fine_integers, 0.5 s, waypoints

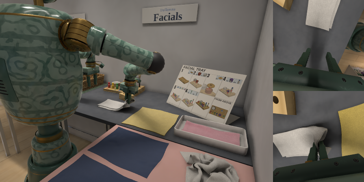R 409 -218 53, -1 13 -99, -1 -99 -13, 7. L 383 55 142, 1 1 -100, -100 0 -1, 50. Base. Camera -417 -748 448, 83 47 -31, 49 -87 1
40852,-21835,5339,-30116,151,110,691,38344,5516,14197,-22106,22193,29,4976,0,0,0

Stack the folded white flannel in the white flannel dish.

40500,-22450,20177,-33703,171,230,500,38338,5514,14186,-22107,22194,28,4976,-4,3,-3
